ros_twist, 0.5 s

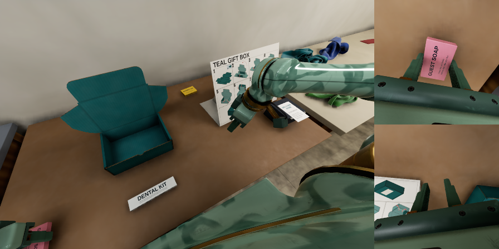R 346 -304 158, 16 7 -98, -41 91 -1, 31. L 302 363 46, 0 -1 -100, 0 100 -1, 51. Base. Head -25 52. Camera 157 -31 526, 56 -26 -79, -42 -91 0

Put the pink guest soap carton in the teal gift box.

right_twist: {linear: {x: 0.000, y: 0.000, z: 0.000}, angular: {x: 0.00, y: 0.00, z: 0.00}}
right_gripper: {position: 0.031}
left_twist: {linear: {x: 0.137, y: -0.179, z: 0.085}, angular: {x: -0.01, y: 0.00, z: 0.04}}
left_gripper: {position: 0.045}
cmd_vel: {linear: {x: 0.000, y: 0.000}, angular: {z: 0.000}}
head: {pan: 0.00, tilt: 0.00}
